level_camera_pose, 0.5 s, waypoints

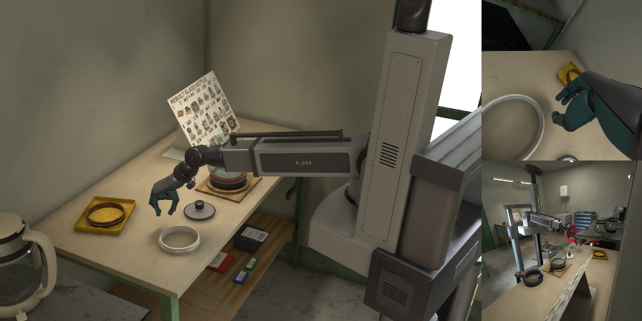R -225 952 1410, -1 100 1, -100 -1 1, 22, tips 15 29 122, 24 66 123, 6 66 123, -8 31 78, -18 32 70. Base. Camera 1041, 1 47 88, 100 -3 0
R444738602499600501400499501022t500500500i500500500m500500500r500500500l500500500 B500500500

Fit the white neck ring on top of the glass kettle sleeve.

R469742599500600500416500445022i501500500
